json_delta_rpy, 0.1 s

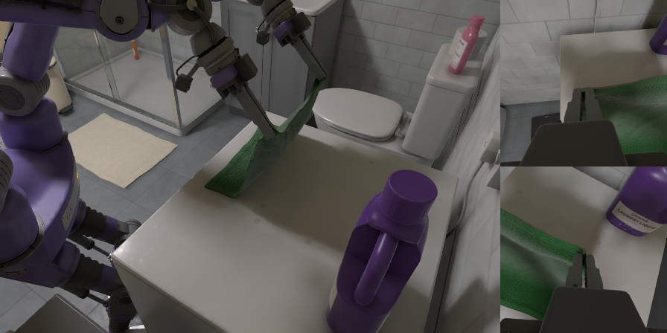R 482 -237 1057, 49 -35 -80, -42 -90 13, 3. L 661 -53 1055, 49 -57 -66, -73 -68 6, 4. Camera 329 -720 1433, 18 71 -68, 97 -23 1

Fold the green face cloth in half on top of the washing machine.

{"right": {"position": {"x": -0.1, "y": 0.0, "z": 0.8}, "grip": 0.00}, "left": {"position": {"x": -0.2, "y": 0.2, "z": 0.9}, "grip": 0.00}}
